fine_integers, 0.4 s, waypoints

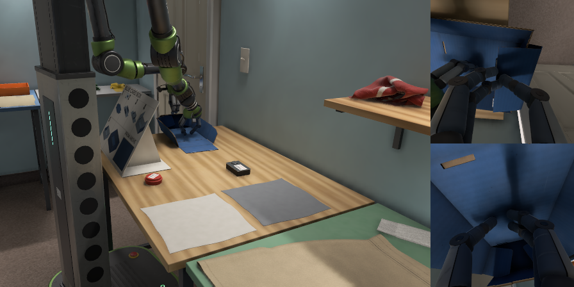R 498 185 23, 4 37 -93, -92 37 11, 17, tips 0 -18 146, 12 16 147, -12 17 146. L 476 283 109, -1 -5 -100, 24 97 -6, 0, tips 0 3 140, 12 -15 144, -12 -5 143. Base. Camera -481 -1243 537, 60 74 -32, 78 -62 3
49798,18511,2280,-15835,23864,4266,1684,0,-1760,14597,1152,1600,14684,-1151,1669,14640,47599,28339,10890,-3721,-31106,864,0,0,327,14028,1151,-1543,14448,-1152,-534,14306,0,0,0

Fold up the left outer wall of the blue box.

49380,17999,983,-15863,24112,4308,3474,0,-3263,15002,1151,2293,14879,-1152,1681,14635,47747,28589,10324,-3715,-31149,731,0,0,580,14074,1152,-816,14309,-1151,-672,14355,0,14,1
